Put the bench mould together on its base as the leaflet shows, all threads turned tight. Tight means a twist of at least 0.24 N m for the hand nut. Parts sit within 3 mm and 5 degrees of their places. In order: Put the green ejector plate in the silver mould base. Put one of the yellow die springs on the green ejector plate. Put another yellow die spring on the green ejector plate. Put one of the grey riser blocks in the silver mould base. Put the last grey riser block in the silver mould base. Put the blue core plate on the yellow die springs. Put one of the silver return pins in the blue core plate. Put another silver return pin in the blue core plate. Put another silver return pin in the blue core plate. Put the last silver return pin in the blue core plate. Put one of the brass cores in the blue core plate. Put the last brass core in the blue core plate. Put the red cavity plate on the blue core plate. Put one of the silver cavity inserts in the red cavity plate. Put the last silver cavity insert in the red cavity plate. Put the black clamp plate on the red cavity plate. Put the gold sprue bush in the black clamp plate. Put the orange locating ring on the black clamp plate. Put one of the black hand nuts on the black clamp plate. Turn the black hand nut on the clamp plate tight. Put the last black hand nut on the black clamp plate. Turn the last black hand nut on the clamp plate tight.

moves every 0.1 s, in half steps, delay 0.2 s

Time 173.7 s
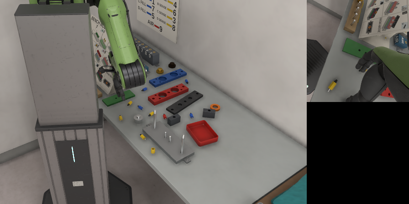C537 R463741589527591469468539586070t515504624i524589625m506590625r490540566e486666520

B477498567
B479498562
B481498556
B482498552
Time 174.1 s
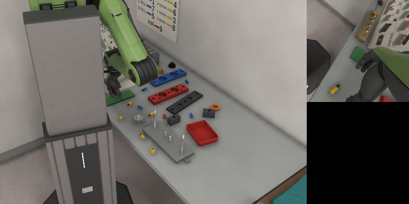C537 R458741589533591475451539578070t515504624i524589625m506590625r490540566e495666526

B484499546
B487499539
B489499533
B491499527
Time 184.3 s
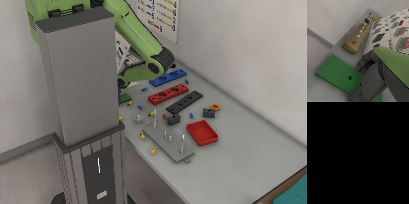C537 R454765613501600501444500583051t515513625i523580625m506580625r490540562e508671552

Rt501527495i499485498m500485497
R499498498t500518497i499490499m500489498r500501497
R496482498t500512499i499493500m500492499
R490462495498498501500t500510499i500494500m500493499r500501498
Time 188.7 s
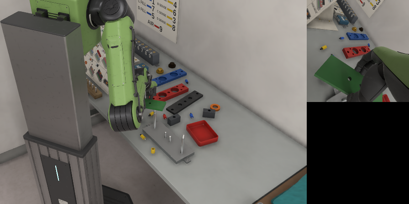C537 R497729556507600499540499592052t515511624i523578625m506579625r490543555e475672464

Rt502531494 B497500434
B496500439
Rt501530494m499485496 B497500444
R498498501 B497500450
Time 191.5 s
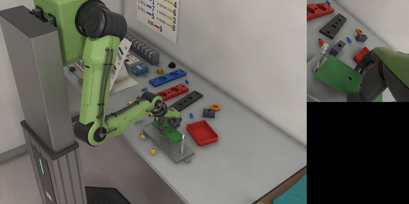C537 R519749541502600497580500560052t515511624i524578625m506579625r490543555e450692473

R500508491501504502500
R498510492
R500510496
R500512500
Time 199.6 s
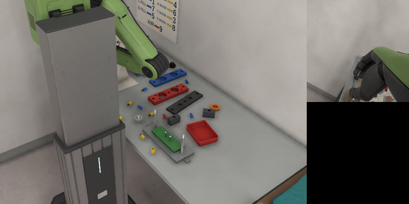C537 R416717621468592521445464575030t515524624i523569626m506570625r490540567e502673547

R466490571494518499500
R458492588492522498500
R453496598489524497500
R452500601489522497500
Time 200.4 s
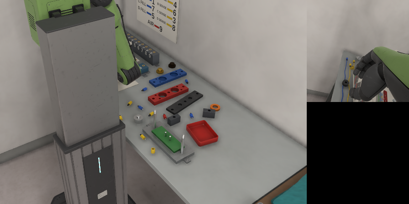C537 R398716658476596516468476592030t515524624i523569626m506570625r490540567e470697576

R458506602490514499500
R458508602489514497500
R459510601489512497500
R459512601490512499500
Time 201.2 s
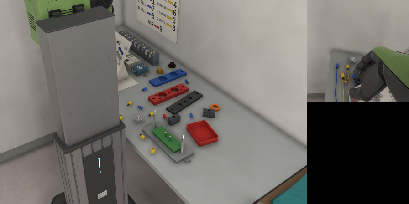C537 R378722702479598503486494599030t515524624i523569626m506570625r490540567e436690615

R475526570493506500500
R480526555496504500500
R489526535498502501500
R497524521
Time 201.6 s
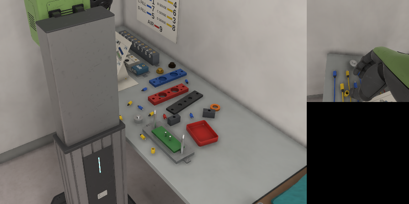C537 R373727714479598498489500599030t515524624i523569626m506570625r490540567e425678628

R501516509500500500500
hold
hold
hold
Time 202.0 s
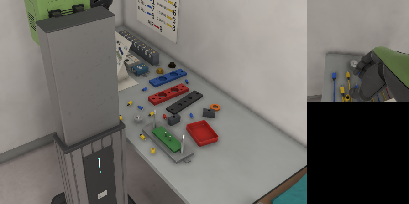C537 R372730717479598498490500599030t515524624i523569626m506570625r490540567e423675631

hold
R500510500e500510500
R500524500e500524500
R500540500e500536500
R500550500e498540501
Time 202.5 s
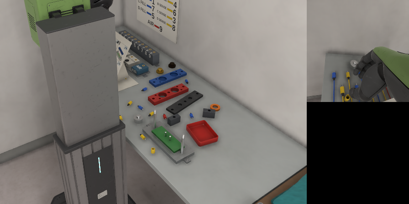C537 R372733717479598498490500599030t515524624i523569626m506570625r490540567e423678631

R500550500e498540501
R498542501e498540501
R498540501e500542500
R499542498e500544500
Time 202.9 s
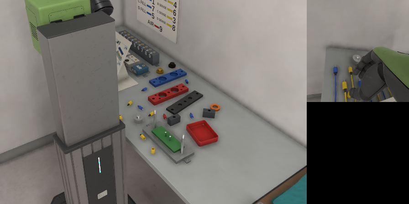C537 R372743717479598498490500599030t515524624i523569626m506570625r490540567e423686631

R499540498e502544499
R500532500e502544499
R500516500e502530499
hold
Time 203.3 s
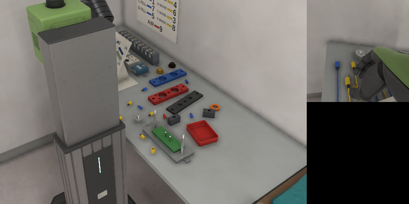C537 R372752717479598498490500599030t515524624i523569626m506570625r490540567e423696631

hold
hold
hold
R508518505500502500500
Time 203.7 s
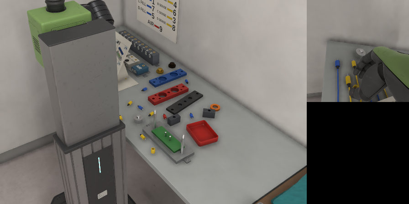C537 R372752717479598498490500599030t515524624i523569626m506570625r490540567e423697631

R517534508500504500500
R517540508
R510540505
R504534502
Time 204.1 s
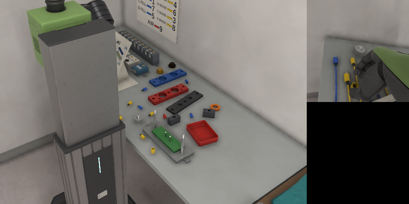C537 R375759719479598498491500600030t515524624i523569626m506570625r490540567e423696632

R501522502
R500510500
R502504499
hold
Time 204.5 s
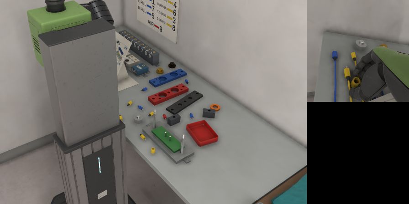C537 R375763719479598498491500600030t515524624i523569626m506570625r490540567e422694634

Rt500504500i500495500m500495500
Rt500512500i500487500m500488500
Rt500512500i500488500m500488500
Rt500505500i500493500m500494500
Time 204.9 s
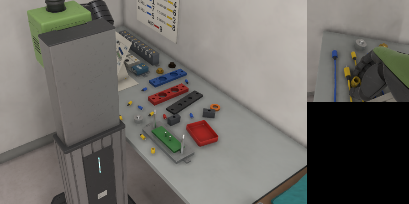C537 R375763719479598498491500600016t515531625i524561626m506562626r490540567e422694634

Ri500497499m500499499
Rt501506498i499495498m500498498r500500498
Rt501512496i499494497m500496497r500500497
Rt502514496i499493498m499495498r500500497
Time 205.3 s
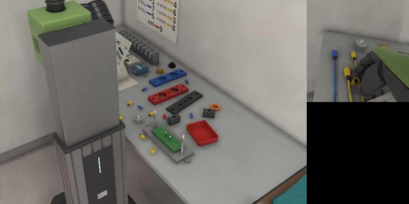C537 R375763719479598498491500600012t515531625i524558626m506559625r490540566e422694634

Rr500500497
Ri498492498m499494498r500500497
Rr500500497
Ri498491497r500500497
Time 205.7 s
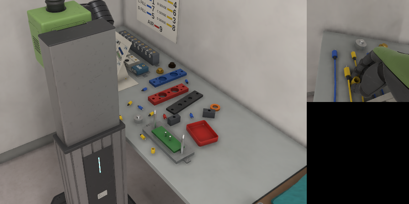C537 R375763719479598498491500600010t515534624i525559626m506558625r490540562e422694634

hold
R500498500r500501497
R500492500
R500486500
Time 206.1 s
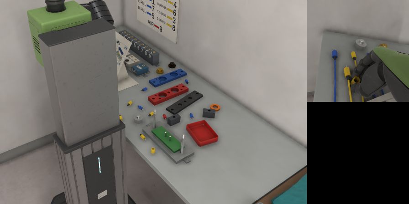C537 R375763719479598498491500600010t515533624i524558626m506558625r490541558e422694634

R500484500r500501498
R500486500
R500492500
hold
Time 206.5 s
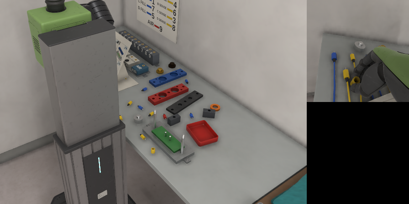C537 R375760719479598498491500600010t515533624i525558626m506557625r490542556e423695633

hold
R499498498
R499490498e500492500
R500478500e500478500
R500464500e500464500
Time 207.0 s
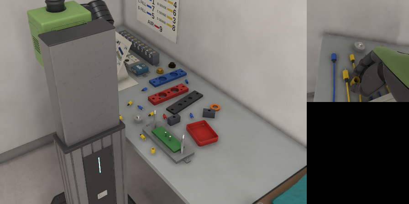C537 R375759719479598498491500600010t515533624i525558626m506557625r490542556e423695633

R500452500m501496499r500501500e502460499
R500446500e503460498
R500452500e502460499
R500458500e500460500
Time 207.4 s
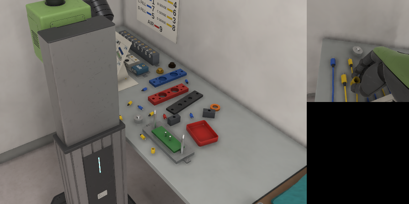C537 R375751719479598498492500600010t515533624i525559626m506558625r490543556e423687633

R500460500e500460500
R500460500e500460500
R499462498e500460500
R499460498e500460500
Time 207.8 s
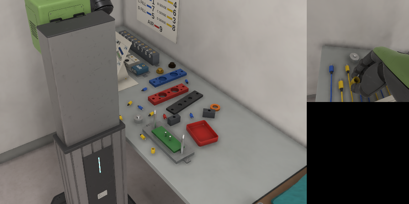C537 R375740719479598498492500600010t515533624i525558626m507558625r490543556e423678633

R500462500e498458501
R500472500e498456504
R500488500e497472502
hold
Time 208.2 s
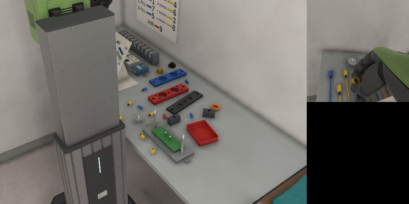C537 R375733719479598498492500600010t515533624i525558626m507558625r490543556e423669633

hold
hold
hold
R503488493500502500500i497490496
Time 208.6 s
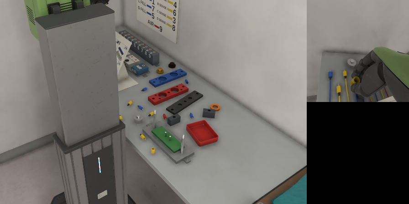C537 R375732719479598498491500600010t515533624i525558626m507558625r490543556e423668633

R506480487501502502500
R512476474502502503500
R519476459502504503500
R527478445503504505500
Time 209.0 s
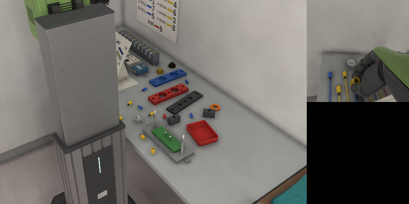C537 R376729716478598500493499600010t515533624i524558626m507558625r490543556e427673629

R530480434503504505500
R534484422504504507500
R537486413505504508500
R540488409505502508500
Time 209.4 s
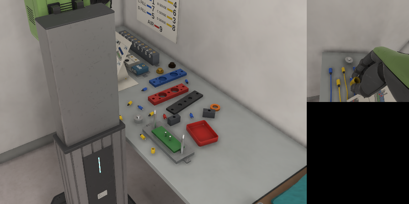C537 R383724702474597503496496600010t515533624i524558626m507558625r490543556e439685615

R541490408505502508500
R540494406505502511500
R540494406505500511500
R542496405505498508500i498491497
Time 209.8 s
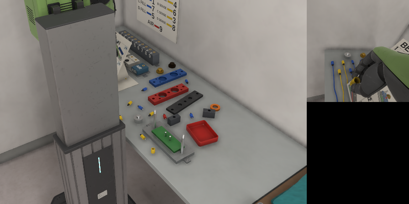C537 R391722685469595507498492600010t515533624i524558626m507558625r490543556e455692598

R543498407505496508500
R541500408504494510500
R540500409505494511500
R537500413502492511500
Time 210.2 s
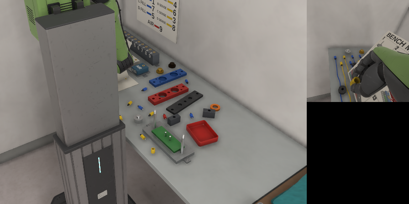C537 R401720665461592511497487599010t515533624i523559626m507558625r490543556e473691580

R535504424503492508500
R525506442501492506500
R517508459500494504500
R508506476
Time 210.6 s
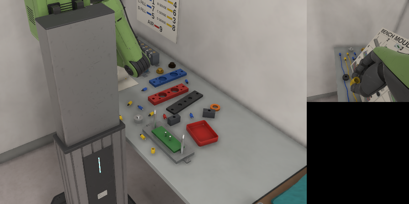C537 R409720648455589510492485599010t515533624i523559626m507558625r490543556e488684568

hold
hold
R500500500500500500500
hold
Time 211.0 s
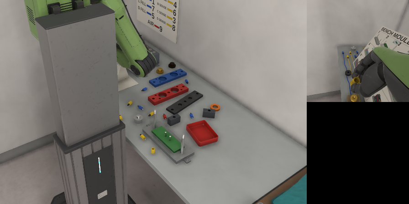C537 R410721644453588509491485598010t515533624i523559626m507558625r490543556e490682566

B495500493
B486500482
B476501468
B467501456
R507496493 B459502446
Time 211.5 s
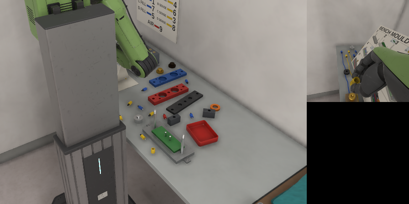C537 R416721642454588510494485599010t515533624i523559626m507558625r490543556e495682557

B453503437
B448503430
R500498500 B445504429
B443504425
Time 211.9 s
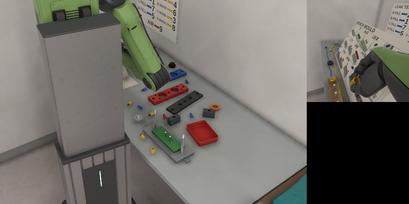C537 R445721625456588518511485598010t515533624i523559626m507558625r490543556e508682527

B443504426
R498500499 B445504429
B449503434
B455503442
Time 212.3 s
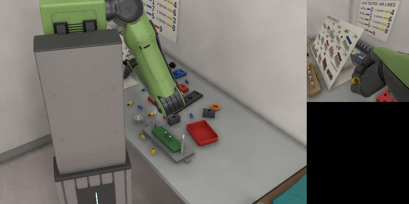C537 R480721592462588529536485592010t515533624i523559626m507558625r490543556e517682486

B462502451
R497500505 B471502462
B481501475
R497502507 B490501488
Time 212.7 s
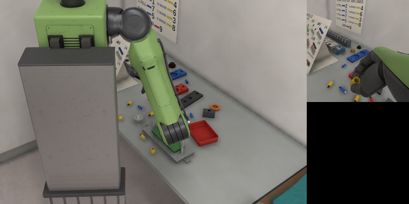C537 R497721568467588535549485586010t515533624i523559626m507558625r490543556e517682458

hold
hold
hold
hold
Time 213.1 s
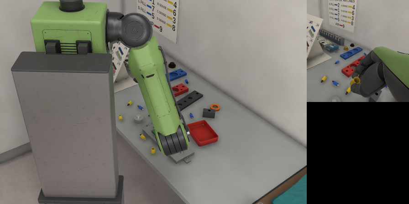C537 R498721565468588535551485585010t515533624i523559626m507558625r490543556e516682454

hold
hold
hold
R503500499
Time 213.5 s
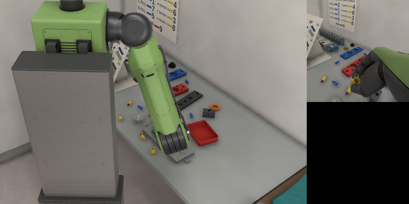C537 R498721565468588535551485585010t515533624i523559626m507558625r490543556e516682454

R512492485497500497500
R525488469491498495500
R542498452487496490500
R553512441483494489500
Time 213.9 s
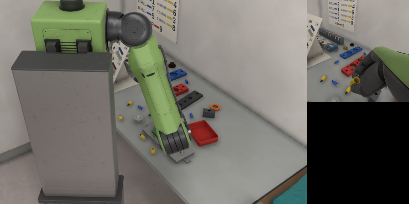C537 R501720562469589532550486585010t515533624i523559626m507558625r490543556e522679453

R557528436480494490500
R554542437478494489500i499492497m499495497
R548558442481496488500
R541568449485496490500
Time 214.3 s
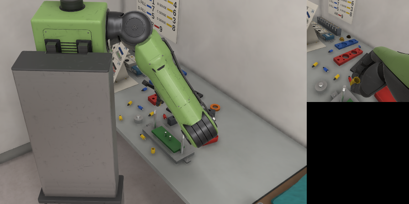C537 R512724549474595520546494589010t515533624i523559626m507558625r490543556e540664450

R530572462490498492500
R520570476493500495500
R511558489497502497500
R503544497
